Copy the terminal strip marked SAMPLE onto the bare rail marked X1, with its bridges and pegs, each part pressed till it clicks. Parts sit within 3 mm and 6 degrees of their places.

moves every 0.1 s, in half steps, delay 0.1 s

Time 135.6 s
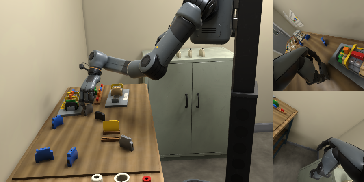C518 R545593730500600500407500536047t516503623i527589625m506544575r487540567e646556681 L441619561499600499527501596024t516483623i526429625m506456573r487460564e517570526

Lt503479496i498519495m500500497r500500497
Lm500500497r500500497
L500496500m500500497r500500497
L500476500
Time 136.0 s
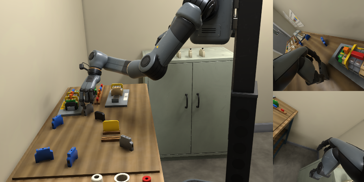C518 R545593730500600500407500536047t516503623i527589625m506544575r487540567e646556681 L441619561499600499527501596023t515482623i526429625m506456569r487460561e517570526

L502452504500502500500t505480496m500500497r500499497
L510442516500510500500
L516440528500520500500e466458458
L524446536500526498500m500500497r500499498e445428435
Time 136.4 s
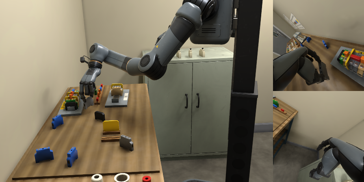C518 R545593730500600500407500536047t516503623i527589625m506544575r487540567e646556681 L443608565498600500535501594023t516482623i526428625m506456566r487459558e514566522

L532458538500532498500e457440452
L535470546500536498500e482472478
L537474554500538498500
L535476556500538498500
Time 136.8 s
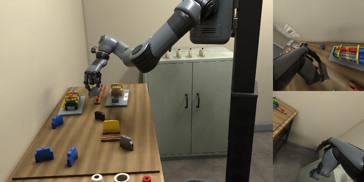C518 R545593729500600500407500536047t516503623i527589625m506544575r487540567e646556681 L450601574499600499557501582023t516482623i526428625m506456564r487458556e508558515

L535482554502538498500
L535488552502538498500
L535492550500540498500
L535492552500540500500e492490502
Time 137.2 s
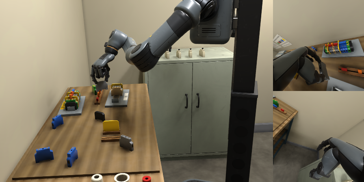C518 R545593730500600500407500536047t516503623i527589625m506544575r487540567e646556681 L457598586500600500578500562023t516482623i526428625m506456564r487458556e508558516

L535494552500538500500
L535498554500538500500
L535502554502538498500
L533502552502538498500
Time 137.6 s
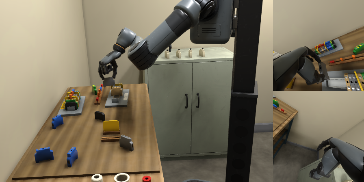C518 R545593730500600500407500536047t516503623i527589625m506544575r487540567e646556681 L465597597500600500593500538023t516482623i526428625m506456564r487458556e507556517

L531506548500536500500
L528514540500530500500e494496508
L518526526500518500500t505480496m500499500r500499500e498500504
L506528510502508500500e502504500
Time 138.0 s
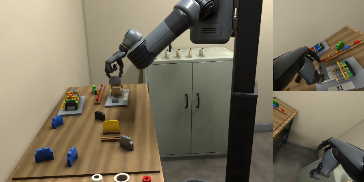C518 R545593730500600500407500536047t516503623i527589625m506544575r487540567e646556681 L470600606500600499598501517023t516482623i526428625m506456564r486458556e506556519

L502518502
hold
hold
hold
